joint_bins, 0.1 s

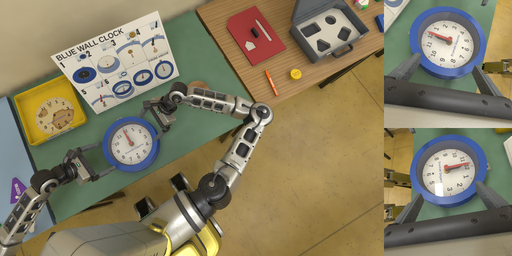R joints 63 70 -61 116 -64 65 -49, 388 -166 113, 3 71 -71, 100 -4 0, 105. L joints 76 52 -75 120 -79 55 -24, 386 43 113, 4 -70 -71, -100 -7 0, 105. Torso joints 317. Base. Camera 114 -180 961, 19 -14 -97, -58 -81 0

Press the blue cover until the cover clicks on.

133 132 133 126 135 137 128 243 132 133 134 128 137 135 126 243 128 128 128 128
